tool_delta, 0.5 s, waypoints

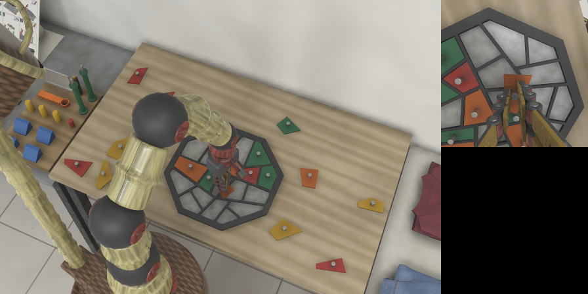R 0 1475 784, 1 100 0, -70 1 -71, 10. Base. Camera 1550, -1 85 53, 100 1 0

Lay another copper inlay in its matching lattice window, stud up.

R456559510499499484490 B499500500
